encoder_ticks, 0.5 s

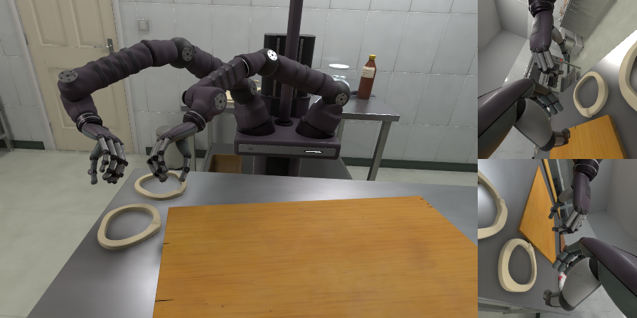R joints 29 41 -18 51 63 78 -145, 675 -535 125, 66 5 -75, 21 94 25, 45, tips 15 12 140, 21 72 140, 4 72 141, -12 72 136, -27 75 121. L joints -77 83 -55 59 38 15 -30, 652 -359 127, 58 9 -81, -46 86 -24, 37, tips 15 -16 139, 21 -67 141, 4 -68 140, -12 -68 136, -27 -71 121. Torso joints 486. Camera 1324 -160 548, -88 -3 -47, -5 100 3
2382,2520,1839,2631,2760,2940,404,45,15,12,140,21,72,140,4,72,141,-12,72,136,-27,75,121,1167,2988,1422,2716,2481,2224,1702,37,15,-16,139,21,-67,141,4,-68,140,-12,-68,136,-27,-71,121,486

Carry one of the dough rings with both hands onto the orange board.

2383,2629,1837,2466,2694,2981,371,45,15,12,140,21,72,140,4,72,141,-12,73,136,-27,75,121,1212,3140,1360,2482,2386,2327,1769,37,15,-16,139,21,-68,141,4,-68,140,-13,-68,136,-28,-71,121,485
